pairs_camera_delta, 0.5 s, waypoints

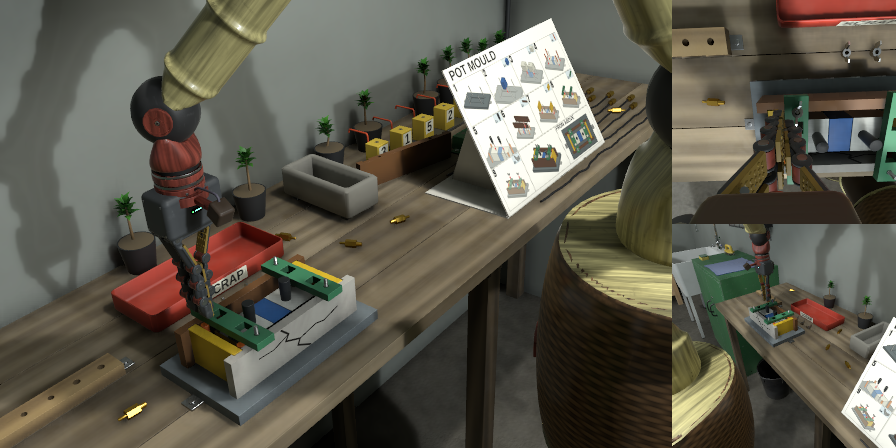R -185 105 1021, 7 87 49, 65 -41 64, 0. Camera 693, -7 -87 -49

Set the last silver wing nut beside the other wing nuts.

position x=-3 y=-27 z=+14 rotation rx=-0.1 ry=+0.1 rz=-0.2 grip=+26
